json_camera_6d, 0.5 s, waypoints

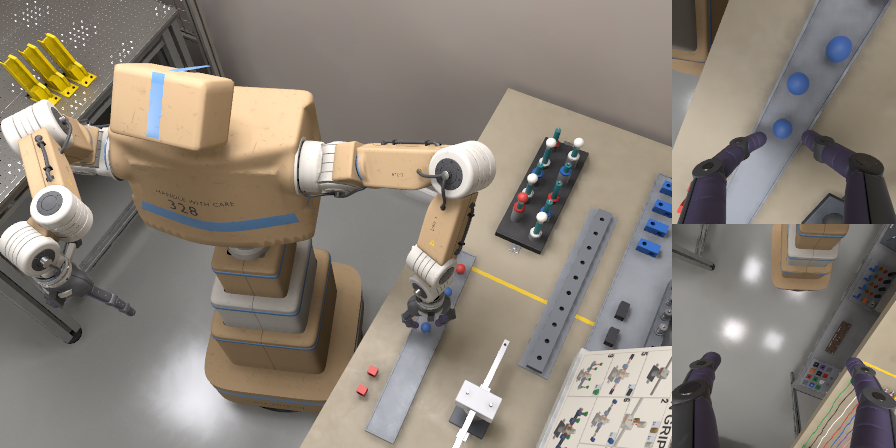R -452 152 1234, 8 49 87, 99 8 -14, 126, tips 0 -74 146, 0 74 147. L 209 227 1532, 8 49 87, 100 -8 -5, 36, tips 0 26 145, 0 -26 147. Base. Camera 2365, -8 -49 -87
{"right": {"position": [-0.452, 0.152, 1.234], "rotation": [0.141, -0.869, 0.474, 0.987, 0.083, -0.140], "gripper": 0.126, "thumb": [0.000, -0.074, 0.146], "index": [0.000, 0.074, 0.147]}, "left": {"position": [0.209, 0.227, 1.532], "rotation": [-0.049, -0.866, 0.498, 0.995, -0.084, -0.047], "gripper": 0.036, "thumb": [0.000, 0.026, 0.145], "index": [0.000, -0.026, 0.147]}, "base": [0.000, 0.000, 0.000]}

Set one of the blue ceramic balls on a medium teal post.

{"right": {"position": [-0.452, 0.153, 1.234], "rotation": [0.141, -0.869, 0.474, 0.987, 0.083, -0.141], "gripper": 0.126, "thumb": [0.000, -0.074, 0.146], "index": [0.000, 0.074, 0.147]}, "left": {"position": [0.210, 0.238, 1.551], "rotation": [-0.050, -0.865, 0.499, 0.995, -0.085, -0.048], "gripper": 0.026, "thumb": [0.000, 0.022, 0.146], "index": [0.000, -0.020, 0.147]}, "base": [0.000, 0.000, 0.000]}
